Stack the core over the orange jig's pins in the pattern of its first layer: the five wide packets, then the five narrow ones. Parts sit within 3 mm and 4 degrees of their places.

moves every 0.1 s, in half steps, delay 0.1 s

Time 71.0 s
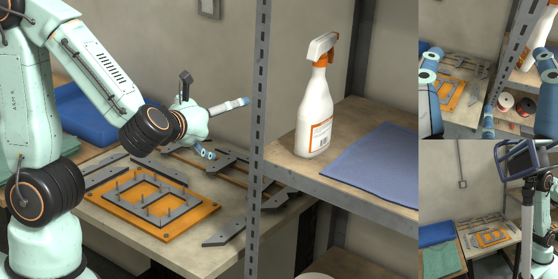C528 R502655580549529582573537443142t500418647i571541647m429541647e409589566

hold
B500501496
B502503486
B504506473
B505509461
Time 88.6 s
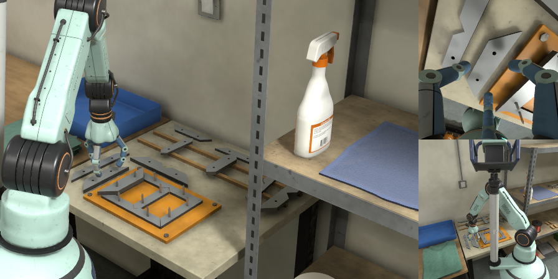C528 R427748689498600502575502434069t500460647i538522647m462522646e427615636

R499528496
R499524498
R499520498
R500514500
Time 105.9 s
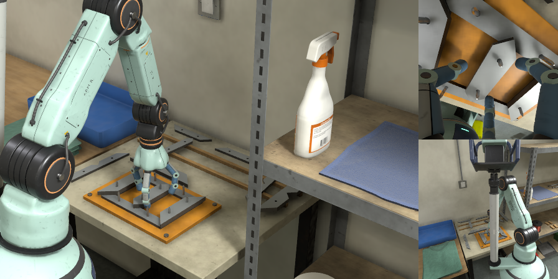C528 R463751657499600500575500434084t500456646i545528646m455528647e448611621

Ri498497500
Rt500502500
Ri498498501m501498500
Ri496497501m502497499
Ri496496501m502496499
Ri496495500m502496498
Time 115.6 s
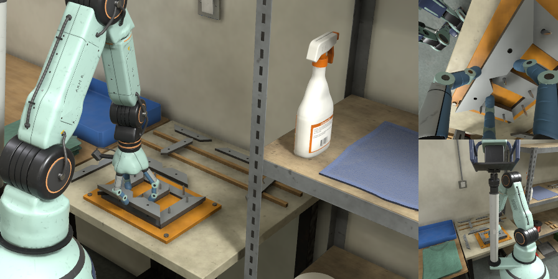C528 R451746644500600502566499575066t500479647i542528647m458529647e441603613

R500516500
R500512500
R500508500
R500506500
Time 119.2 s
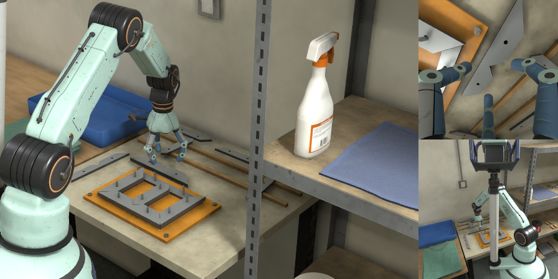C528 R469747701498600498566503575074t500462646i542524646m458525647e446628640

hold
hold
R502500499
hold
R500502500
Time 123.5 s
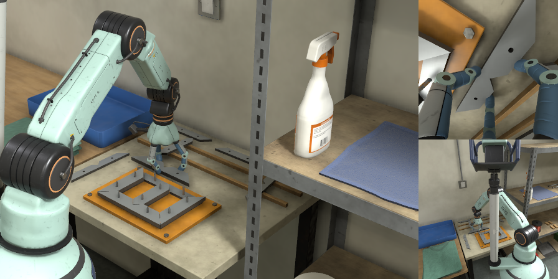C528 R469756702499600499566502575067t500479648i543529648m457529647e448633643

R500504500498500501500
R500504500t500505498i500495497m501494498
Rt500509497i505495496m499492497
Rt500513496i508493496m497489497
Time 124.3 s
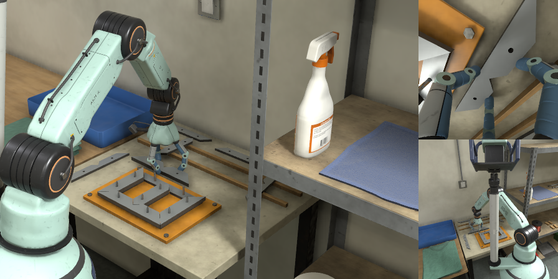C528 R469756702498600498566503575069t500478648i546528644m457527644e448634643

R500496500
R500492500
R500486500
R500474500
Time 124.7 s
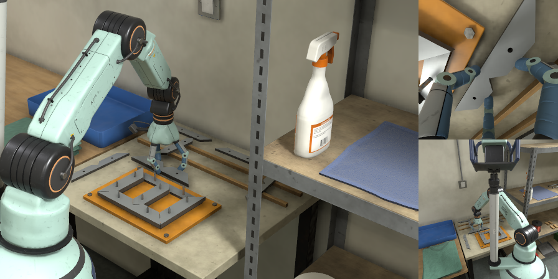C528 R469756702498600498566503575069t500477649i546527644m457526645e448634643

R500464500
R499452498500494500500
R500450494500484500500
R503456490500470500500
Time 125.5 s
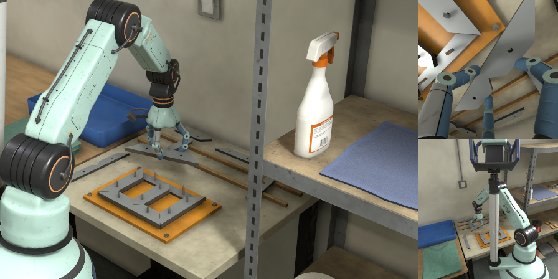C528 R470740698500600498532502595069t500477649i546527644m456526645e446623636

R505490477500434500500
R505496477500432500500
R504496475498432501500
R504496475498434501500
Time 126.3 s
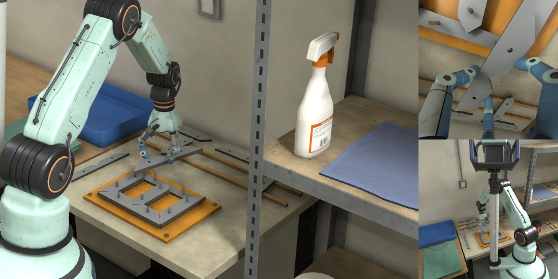C528 R472739688501600498436502576069t500477649i546527644m457526645e446617630

R504498475500432500500
R505498477500432500500
R505498477500432500500
R505498477500432500500
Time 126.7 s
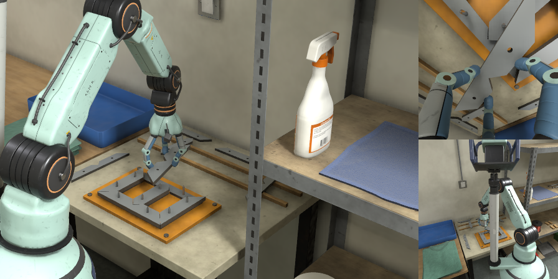C528 R473740683502600499406502534069t500477649i546527644m457526645e446615628

R504496475499434498500
R504496475499432498500
R504498475498432501500
R505500477498434501500
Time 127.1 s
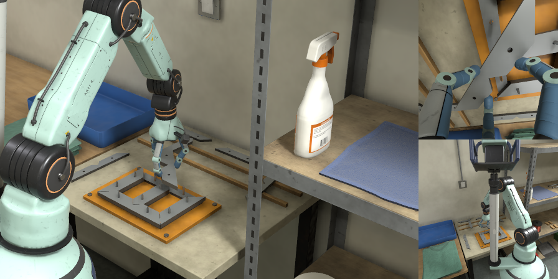C528 R474740677503600500402503482069t500477649i546527644m457526645e447613625

R506498479500434500500
R504498480500440500500
R502498482500450500500
R502498487500462500500
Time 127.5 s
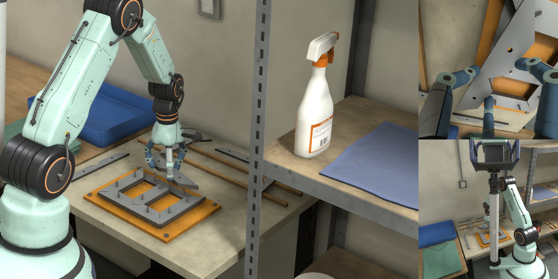C528 R475741673502600501420502440069t500477649i546527644m457526645e448612622

R502496489500472500500
R502496493500482500500
R501496497500490500500
R499496498
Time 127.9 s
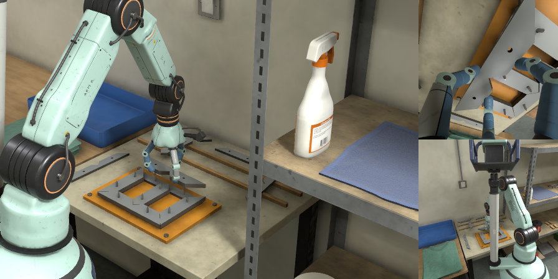C528 R475741671502600501434502425069t500477649i546527644m456526645e448611621

hold
hold
hold
R497500499503498497500
R496506499508498493500
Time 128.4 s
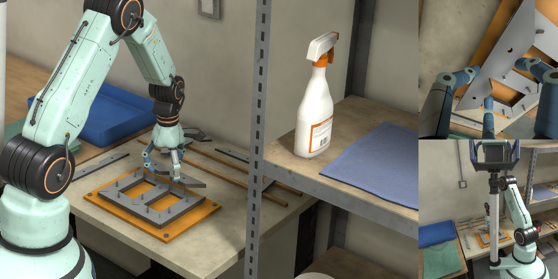C528 R475741671502600501434502425069t500477649i546527644m456526645e448611621

R496508499507498496500
R497508499503498497500
R499510498
R500508500502500499500
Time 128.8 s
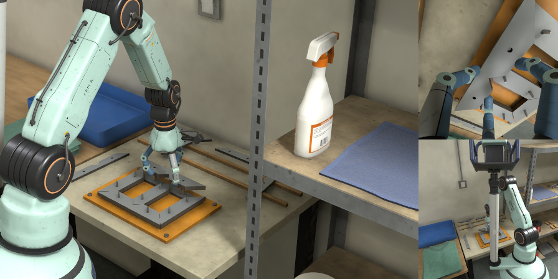C528 R475743671505600505435508424069t500477649i546527644m456526645e448611621

R500510500
R497514499
R498516501
R500514500
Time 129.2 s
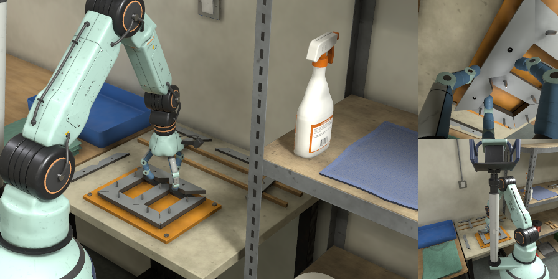C528 R475747671506600506435508424069t500477649i546527644m457526645e449613623

R500512500
R498510501
R498506501
hold
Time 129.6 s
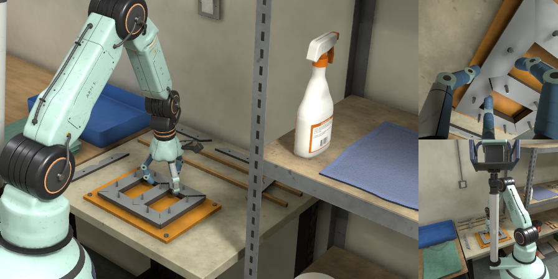C528 R475750671506600506435508424069t500477649i546527644m457526645e450615625

R500498500
hold
hold
Rt500482499i493495503m502497503
Rt500486497i493494504m504495504
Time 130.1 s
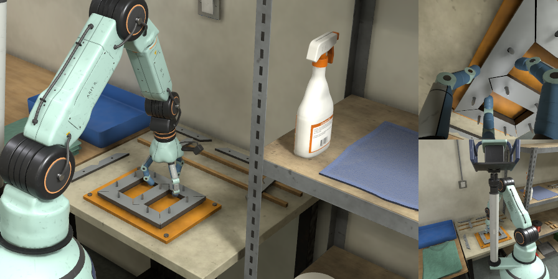C528 R475751671506600506435508424069t500476649i546527645m457526645e450615625

Rt500488496i493494504m506494504
R501500502t500486499i491492503m506494503
Rt500492501i491491500m505494500
Rt500497502i492490497m503495497
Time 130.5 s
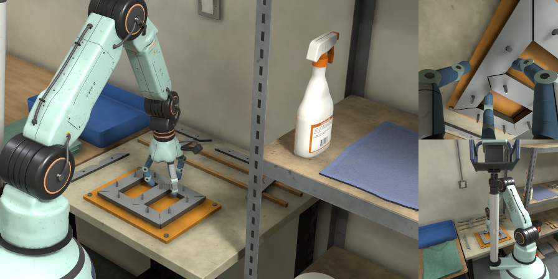C528 R474751670506600506435508424076t500458647i541525650m459524650e450615625

hold
hold
hold
R498502501t500502495i495495492m500499499
R494498496t500507490i492493487
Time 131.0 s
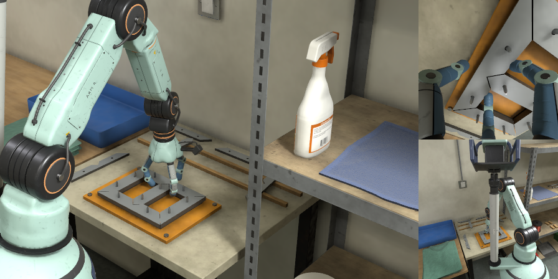C528 R474751670505600506435508424072t500457648i538524648m461523647e450615625

R496484495t500509491i494495496m504497499
R501472497t500512497i487491498m520489493
R511462501498506501500t500519493i476485490m534481482
R527456504500516500500t500524489i469482480m537479475
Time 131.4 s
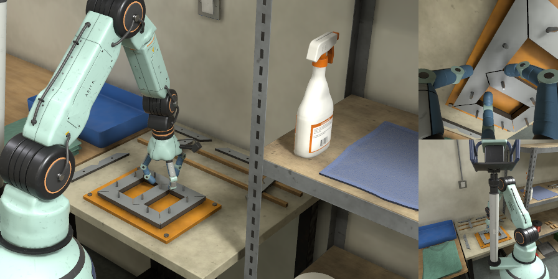C528 R474748669506600506435508424053t500468639i529517640m467519645e449612623

R551466506500532500500t500490500i509505497m491505495
R573480511498546501500t500484502i519511504m479512504
R597492513499560503500i520512506m478513506
R613498516499570503500t500495499
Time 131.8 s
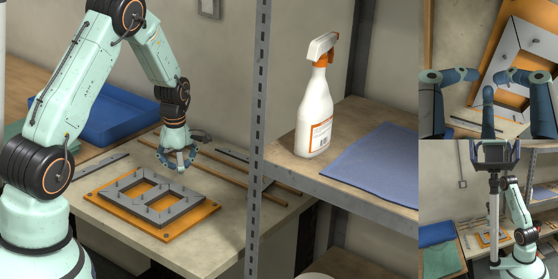C528 R484740671507600504420508441033t500471636i520511633m481511633e450611620

R620500516498574501500
R620502516500574500500
R622504516500574500500
R620508516500572500500
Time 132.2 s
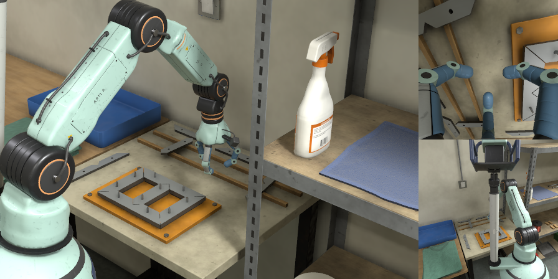C528 R510740674506600500400506492051t500466635i529516634m471517635e462622623

R607516516502564499500
R589522514502554499500
R571524510501544497500
R549520507501530497500
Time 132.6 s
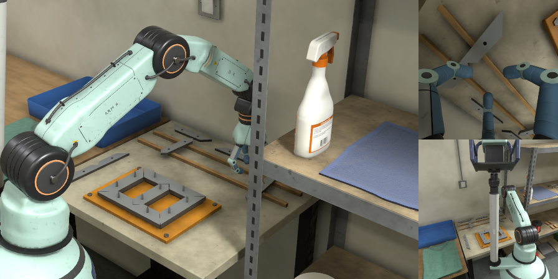C528 R533743676504600498409504541051t500466635i529516634m471517635e474640626

R531512504500518500500
R516506503500510500500
R507504502
hold
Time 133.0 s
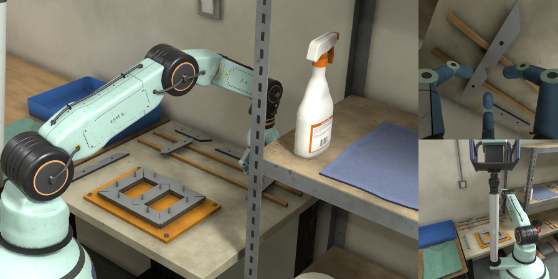C528 R541746677504600497417505556051t500466635i529516634m471517635e478649627

hold
hold
R498510501
R498522501
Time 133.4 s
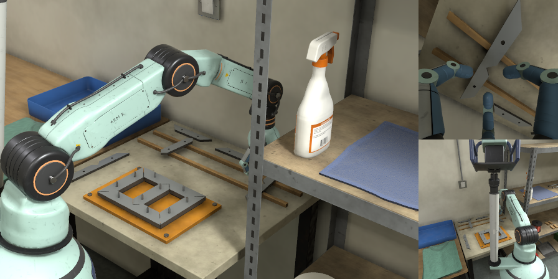C528 R541747677504600497417505555051t500466635i529516634m471517635e478649627

R498528501
R500528500
R500522500
R500518500
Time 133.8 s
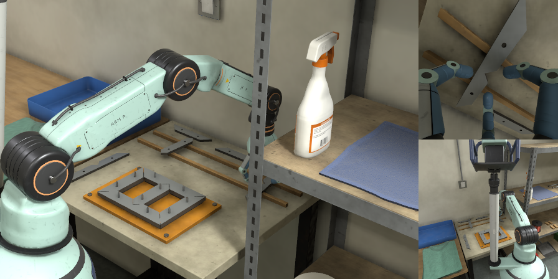C528 R541753677504600497417505555051t500466635i529516634m471517635e479652628

R500514500
R500508500
R500504500
hold
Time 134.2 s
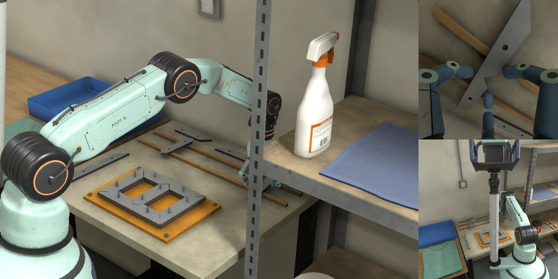C528 R541755677504600497417505555051t500466635i529516634m471517635e479654628

hold
hold
Rt500510499
Rt500510503
Rt500511502
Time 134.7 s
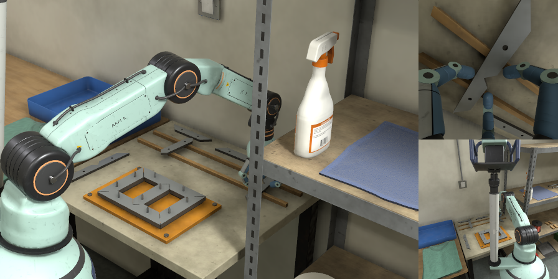C528 R541755677504600497417505555047t500472635i529516634m471517635e479654628

Rt500516496
Rt500517493
Rt500517492
Rt500516493
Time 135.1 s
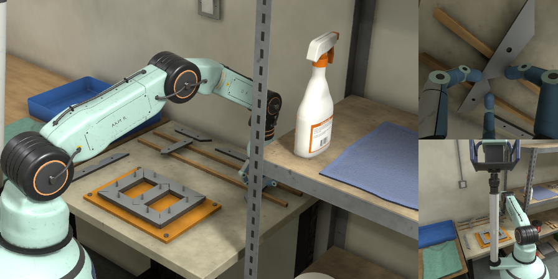C528 R541755677504600497417505555043t500482636i529520635m471520635e479654628

Rt500514493i500495500m500495500
Rt500512493m500493499
Ri500492499
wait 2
R500500500
R500496500
R500490500
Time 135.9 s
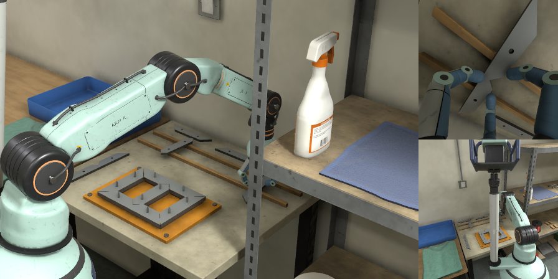C528 R541755677504600497417505555043t500485637i529522635m471522635e479654628

R500482500
R500472500
R498466501
R489460499500494500500
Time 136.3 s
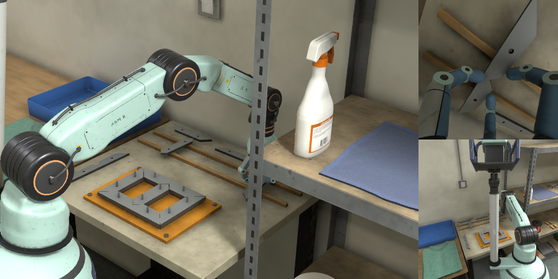C528 R541751677504600497417505555043t500484637i529522635m471522635e479651628

R478456497500486500500
R458458495500474500500
R439466493500462500500
R421480491501450502500
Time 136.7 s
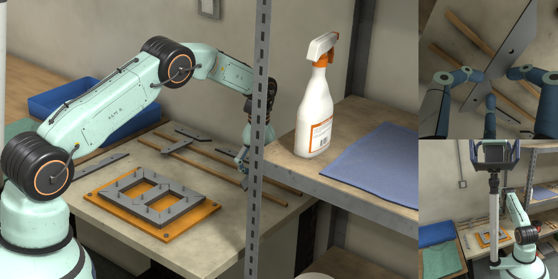C528 R536743677504600498411505546043t500484637i529522635m471522635e475642626

R408492489501442502500
R401496489501440502500
R403498489499440503500
R403498487499438503500
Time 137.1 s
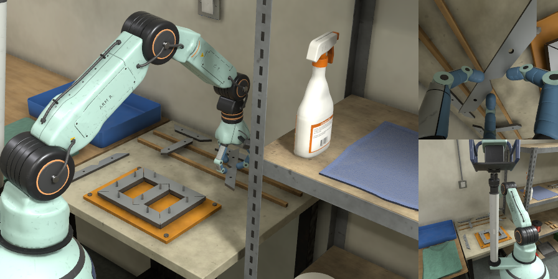C528 R517741675504600500400504506043t500484637i529522635m471522635e466627624

R401498489499438503500
R404498490499440503500
R404500490499440503500
R414504489499446503500
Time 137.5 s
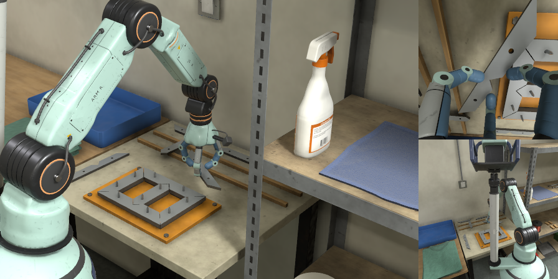C528 R495741673503600501409503460043t500484637i529522635m471522635e456617622

R427506491499454503500
R445504493501464502500
R461502496500476500500
R476500498500486500500
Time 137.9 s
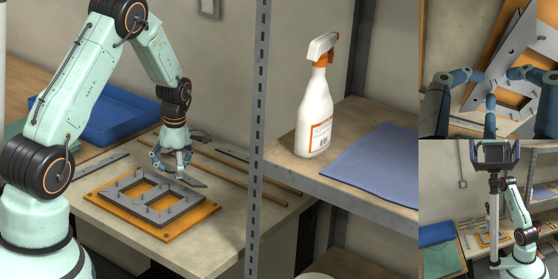C528 R479742672502600502429503430043t500484637i529522635m471522635e450613622

R487500498501492502500
hold
hold
R500498500498500501500
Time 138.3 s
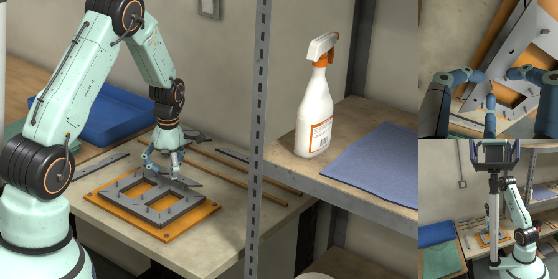C528 R475743671501600502434503425043t500484637i529522635m471522635e449612622

hold
hold
R500502500503500497500
R498508501504500494500
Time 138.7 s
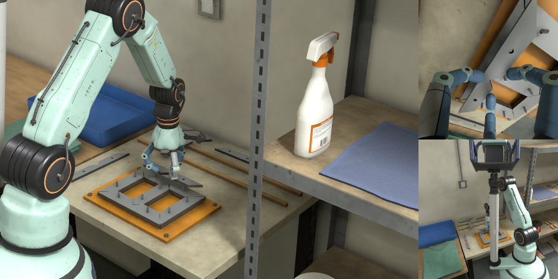C528 R475743671501600501434502425043t500484637i529522635m471522635e449612622

R497512499
R499512498
R500510500
R500510500
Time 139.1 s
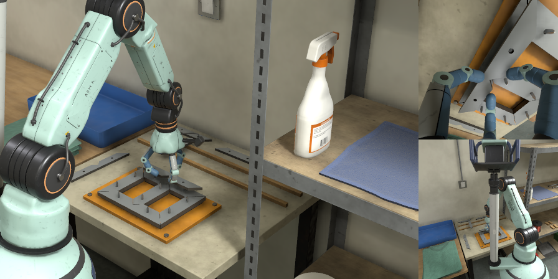C528 R475746671504600503434505425043t500484637i529522635m471522635e449613623

R500510500
R500512500
R500512500
R500510500
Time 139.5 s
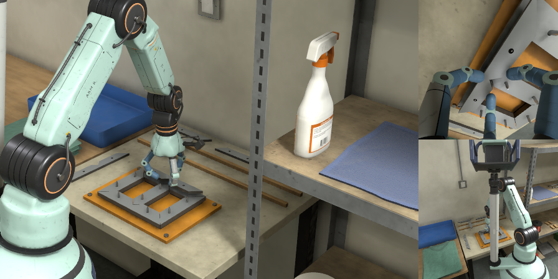C528 R475748671504600503434505425043t500484637i529522635m471522635e450614624

R500506500501500497500
hold
R500500500500500500500
hold
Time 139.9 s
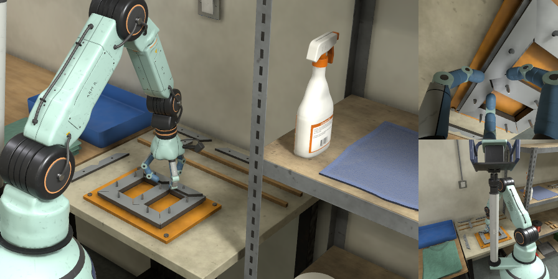C528 R475750671505600504434506425043t500484637i529522635m471522635e450615625

hold
Rt500490502
Rt500492500
Rt500492500
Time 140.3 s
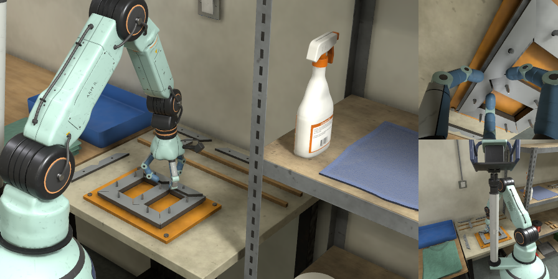C528 R475750671504600503434505425044t500481637i529521635m471520635e450615625

Rt500492499
Rt500496499
Rt500499500
hold
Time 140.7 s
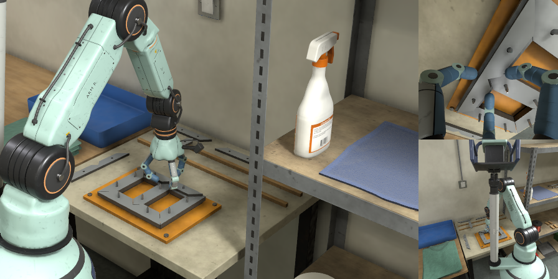C528 R475750671504600503434505425049t500473636i529520635m470519635e450615625

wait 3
R497500497t500500501i500496499m500497499
R491496492i500499500m500499500
R494484494t500499500i501502502m499502502
R497470497t500489499i505505508m495505508
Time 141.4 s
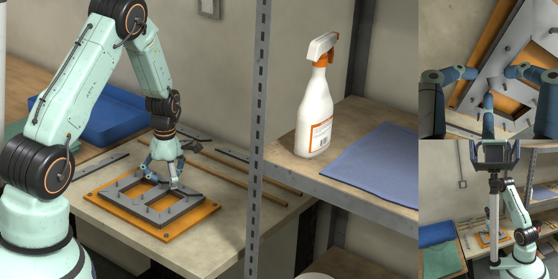C528 R474750670504600504434505425047t500473637i529517634m470517634e450614625

R491460503500506500500t500490499i503501504m498501504
R481458513500516500500t500494499i498497498m502497498
R466472524500528500500t500500499i496496495m504496495
R451488536500542500500t500502499
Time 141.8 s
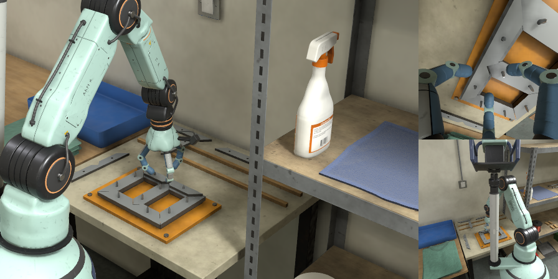C528 R471742671505600504430506429058t500464636i532519639m468520639e446610621

R433498546501556502500t500501499
R421500554501564502500i500500499
R418500557501568502500
R419500559501568502500
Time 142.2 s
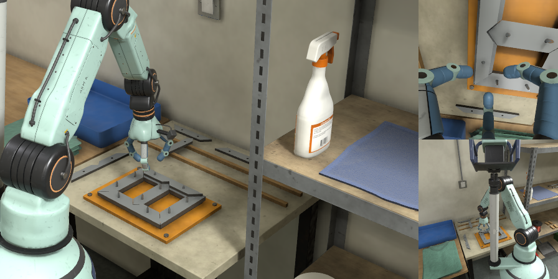C528 R458740680505600502408506461052t500466635i529517635m471517635e439610626

R420502557501568502500
R420502557500568500500
R420508557500568500500
R420516557501568502500
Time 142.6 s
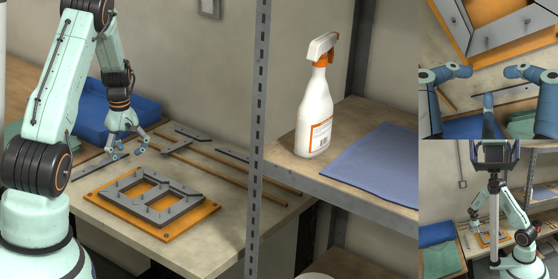C528 R440740693506600499401506512052t500466635i529517635m471517635e431614634

R428526550503562501500
R439534544503552501500
R454534533501540502500
R468526524500530500500
